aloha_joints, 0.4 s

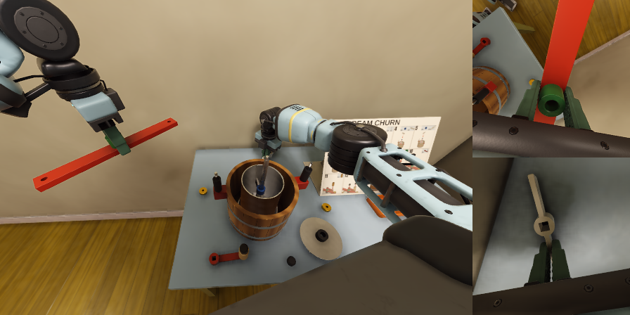R joints 107 24 -96 39 -89 75 80, 670 -318 21, -1 -1 -100, -91 -42 1, 5. L joints 132 29 -84 87 101 -103 0, 543 147 315, 0 0 -100, 86 51 0, 32. Torso joints 384. Base. Head -18 45. Camera 200 -24 550, 67 -21 -71, -30 -95 0
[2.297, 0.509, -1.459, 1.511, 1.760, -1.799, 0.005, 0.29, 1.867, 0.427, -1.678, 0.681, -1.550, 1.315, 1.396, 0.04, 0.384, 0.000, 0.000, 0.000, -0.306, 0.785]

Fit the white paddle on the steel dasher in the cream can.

[2.299, 0.510, -1.458, 1.512, 1.762, -1.801, 0.006, 0.00, 1.913, 0.473, -1.678, 0.787, -1.555, 1.354, 1.369, 0.04, 0.385, 0.000, 0.000, 0.000, -0.305, 0.785]
